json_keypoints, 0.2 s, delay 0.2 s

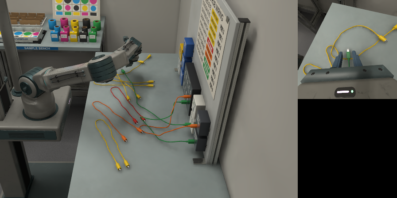R 448 308 50, -24 53 -82, 92 40 0, 30. Base. Camera 494 -1257 968, 5 81 -59, 100 -3 4
{"arm": {"points": [476.5, 244.1, 148.3, 425.3, 297.6, 50.6, 471.2, 317.7, 50.4]}, "base": [0.0, 0.0, 0.000]}

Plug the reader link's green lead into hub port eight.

{"arm": {"points": [477.4, 244.5, 119.2, 427.8, 298.9, 21.5, 470.9, 317.5, 21.3]}}
